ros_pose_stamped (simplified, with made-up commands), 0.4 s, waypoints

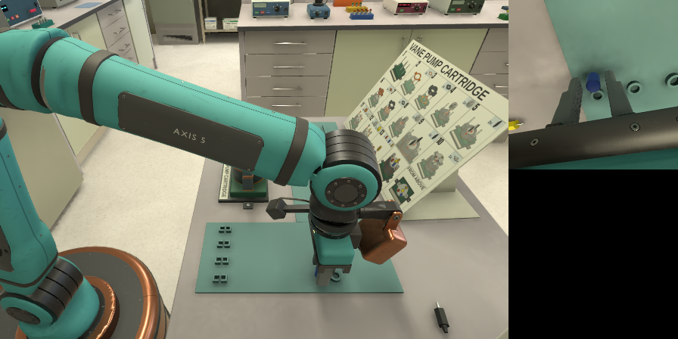R 718 -102 26, 0 0 -100, 0 100 0, 30. Camera 609 -406 496, -1 78 -63, 100 0 -1
pose: {position: {x: 0.7184, y: -0.1024, z: 0.0260}, orientation: {x: -0.001, y: -1.000, z: 0.000, w: 0.002}}
gripper: {position: 0.0301}

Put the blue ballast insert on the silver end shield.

pose: {position: {x: 0.7185, y: -0.1024, z: 0.0253}, orientation: {x: -0.001, y: -1.000, z: 0.000, w: -0.002}}
gripper: {position: 0.0144}
